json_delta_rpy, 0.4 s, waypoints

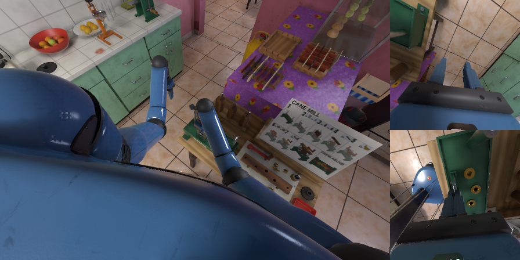R 442 142 967, 0 0 -100, 97 -25 0, 4. L 553 419 1012, 0 0 -100, 0 100 0, 42. Base. Camera 88 26 1697, 41 19 -89, 41 -91 0

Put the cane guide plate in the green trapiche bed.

{"right": {"position": {"x": 0.0, "y": 0.0, "z": -8.0}, "rotation": {"roll": -0.1, "pitch": 0.5, "yaw": 0.1}, "grip": 0.00}, "left": {"position": {"x": 0.3, "y": -0.3, "z": 0.5}}, "base": {"forward": -0.2, "left": 0.2, "turn_left": 0.0}}
